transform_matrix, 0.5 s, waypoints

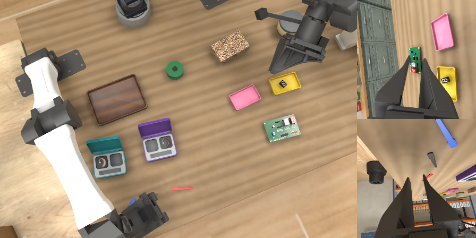R 552 -219 920, -1 62 -78, -100 -6 -3, 22. L 379 225 999, 51 -63 -59, -50 34 -80, 22. Camera 570 -152 1817, -22 12 -97, 47 88 0
right matrix: 0.061 -0.998 -0.014 0.552 -0.783 -0.057 0.620 -0.219 -0.619 -0.027 -0.785 0.920; gripper: 0.022
left matrix: -0.702 -0.495 0.512 0.379 -0.699 0.341 -0.629 0.225 0.137 -0.799 -0.585 0.999; gripper: 0.022

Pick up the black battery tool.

right matrix: 0.231 -0.965 -0.124 0.526 -0.831 -0.262 0.491 -0.228 -0.506 -0.010 -0.862 0.919
left matrix: -0.699 -0.500 0.511 0.379 -0.701 0.337 -0.629 0.225 0.143 -0.798 -0.586 0.999
